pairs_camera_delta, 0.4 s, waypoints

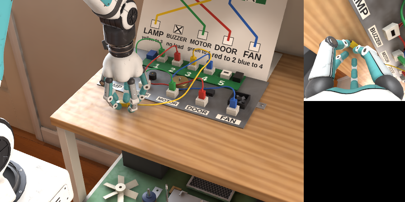R -68 -2 1195, 3 78 62, 89 26 -37, 44, tips 0 -30 147, 6 -2 145, 15 21 147, -20 27 147, -23 -7 147. Base. Camera 1583, -4 -78 -62

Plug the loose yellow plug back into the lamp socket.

position x=-2 y=-2 z=+0 rotation rx=-2.6 ry=+8.7 rz=-8.4 grip=-1 thumb thumb_x=+0 thumb_y=+0 thumb_z=+0 index index_x=+0 index_y=+0 index_z=+0 middle middle_x=+0 middle_y=+0 middle_z=+0 ring ring_x=+0 ring_y=+0 ring_z=+0 little little_x=+0 little_y=+0 little_z=+0 | base forward=+0 left=+0 turn_left=+0.0
